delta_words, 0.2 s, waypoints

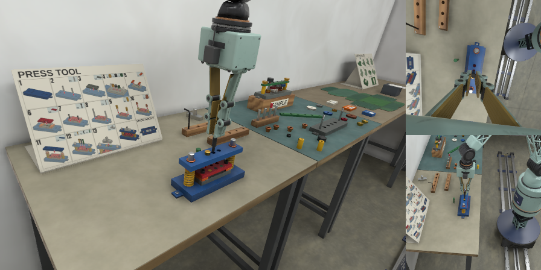R 64 269 638, -1 100 1, 66 1 -75, 13. Base. Camera 1292, 4 42 91, 99 -10 0

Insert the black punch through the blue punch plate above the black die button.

R down 1 close 5 B500500500
